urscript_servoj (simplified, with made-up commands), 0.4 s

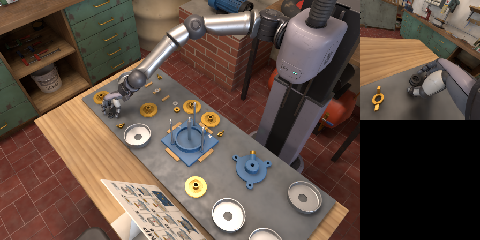R joints 98 44 39 51 -105 -25 105, 673 -445 889, 42 16 -89, 47 -88 6, 26, tips 13 13 104, 13 66 106, 5 37 62, -9 34 55. Torso joints 785. Base. Camera 938 305 1755, -41 -47 -78, -73 68 -3
servoj([1.7065, 0.7749, 0.6764, 0.8895, -1.8293, -0.4330, 1.8331])
rq_move(173)
set_thumb([0.013, 0.013, 0.104])
set_index([0.013, 0.066, 0.106])
set_middle([0.005, 0.037, 0.062])
set_ring([-0.009, 0.034, 0.055])
set_torso([0.785])
set_base([0.000, 0.000, 0.0000])

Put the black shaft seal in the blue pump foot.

servoj([1.7006, 0.7719, 0.6777, 0.8819, -1.8253, -0.4312, 1.8300])
rq_move(210)
set_thumb([0.012, 0.021, 0.105])
set_index([0.013, 0.055, 0.106])
set_middle([0.006, 0.037, 0.063])
set_ring([-0.009, 0.034, 0.056])
